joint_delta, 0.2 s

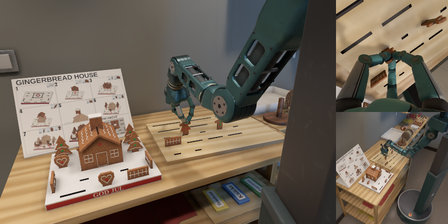R joints -28 23 87 -3 -76 154, 530 174 86, 11 -32 -94, -69 -71 16, 4, tips 0 -11 152, 8 5 152, -9 5 152. Torso joints 740. Base. Camera -325 243 448, 93 0 -36, -1 -100 -2

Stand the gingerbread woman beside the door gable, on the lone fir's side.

R489511547497438443496t500510495i488493492m513492492 B500500500
